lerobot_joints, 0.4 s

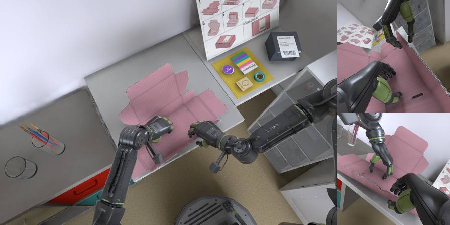R joints 98 39 -125 127 14 -59 115, 456 -75 52, 22 22 -95, 95 16 26, 23, tips 15 26 124, 21 65 125, 4 64 125, -12 65 122, -28 67 109. L joints 61 23 -63 77 79 -65 -37, 540 26 18, 5 0 -100, -21 98 -1, 51, tips 14 -14 124, 21 -80 125, 4 -79 125, -12 -80 121, -28 -82 109. Torso joints 386. Base. Camera 286 116 903, 34 -17 -92, -49 -87 -2
{"right_j1.pos": 98.0, "right_j2.pos": 38.9, "right_j3.pos": -125.2, "right_j4.pos": 127.2, "right_j5.pos": 14.4, "right_j6.pos": -58.7, "right_j7.pos": 115.1, "right_grip.pos": 24, "right_thumb_x.pos": 14.7, "right_thumb_y.pos": 26.2, "right_thumb_z.pos": 124.4, "right_index_x.pos": 20.7, "right_index_y.pos": 64.7, "right_index_z.pos": 125.2, "right_middle_x.pos": 4.4, "right_middle_y.pos": 64.2, "right_middle_z.pos": 125.3, "right_ring_x.pos": -12.2, "right_ring_y.pos": 64.5, "right_ring_z.pos": 121.8, "right_little_x.pos": -27.7, "right_little_y.pos": 67.1, "right_little_z.pos": 109.4, "left_j1.pos": 60.9, "left_j2.pos": 22.9, "left_j3.pos": -62.6, "left_j4.pos": 76.6, "left_j5.pos": 79.4, "left_j6.pos": -64.6, "left_j7.pos": -36.6, "left_grip.pos": 53, "left_thumb_x.pos": 14.4, "left_thumb_y.pos": -14.1, "left_thumb_z.pos": 124.3, "left_index_x.pos": 21.0, "left_index_y.pos": -80.4, "left_index_z.pos": 125.4, "left_middle_x.pos": 4.1, "left_middle_y.pos": -79.1, "left_middle_z.pos": 125.0, "left_ring_x.pos": -12.3, "left_ring_y.pos": -80.1, "left_ring_z.pos": 121.3, "left_little_x.pos": -27.8, "left_little_y.pos": -81.8, "left_little_z.pos": 109.0, "t1.pos": 386.2, "forward.pos": 0.0, "left.pos": 0.0, "turn_left.pos": 0.0}

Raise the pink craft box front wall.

{"right_j1.pos": 97.9, "right_j2.pos": 38.8, "right_j3.pos": -125.2, "right_j4.pos": 126.9, "right_j5.pos": 14.7, "right_j6.pos": -58.7, "right_j7.pos": 115.0, "right_grip.pos": 18, "right_thumb_x.pos": 14.6, "right_thumb_y.pos": 26.6, "right_thumb_z.pos": 124.1, "right_index_x.pos": 20.7, "right_index_y.pos": 58.1, "right_index_z.pos": 125.2, "right_middle_x.pos": 4.4, "right_middle_y.pos": 55.9, "right_middle_z.pos": 125.4, "right_ring_x.pos": -12.2, "right_ring_y.pos": 54.9, "right_ring_z.pos": 121.9, "right_little_x.pos": -27.8, "right_little_y.pos": 57.6, "right_little_z.pos": 109.4, "left_j1.pos": 60.3, "left_j2.pos": 22.7, "left_j3.pos": -63.3, "left_j4.pos": 75.9, "left_j5.pos": 78.8, "left_j6.pos": -64.5, "left_j7.pos": -36.7, "left_grip.pos": 57, "left_thumb_x.pos": 16.4, "left_thumb_y.pos": -12.0, "left_thumb_z.pos": 124.3, "left_index_x.pos": 21.2, "left_index_y.pos": -84.7, "left_index_z.pos": 125.7, "left_middle_x.pos": 3.4, "left_middle_y.pos": -79.1, "left_middle_z.pos": 124.9, "left_ring_x.pos": -12.2, "left_ring_y.pos": -80.2, "left_ring_z.pos": 121.2, "left_little_x.pos": -28.0, "left_little_y.pos": -81.5, "left_little_z.pos": 109.2, "t1.pos": 385.9, "forward.pos": 0.1, "left.pos": 0.0, "turn_left.pos": 0.0}
